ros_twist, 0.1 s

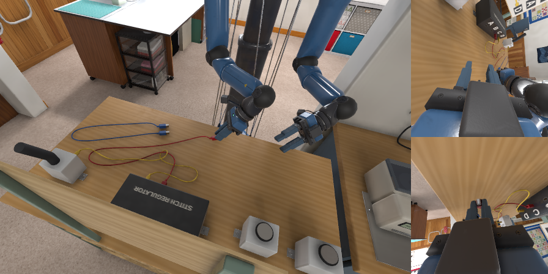R 446 -102 60, 16 -53 -83, 99 14 10, 13. L 501 109 137, 47 -75 -46, -30 -63 72, 36. Base. Camera 940 -109 632, -64 -6 -77, -17 98 6

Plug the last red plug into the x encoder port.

right_twist: {linear: {x: 0.052, y: 0.067, z: 0.026}, angular: {x: 0.85, y: 0.05, z: -0.84}}
right_gripper: {position: 0.000}
left_twist: {linear: {x: 0.000, y: 0.000, z: 0.000}, angular: {x: 0.00, y: 0.00, z: 0.00}}
left_gripper: {position: 0.036}
cmd_vel: {linear: {x: 0.000, y: 0.000}, angular: {z: 0.00}}
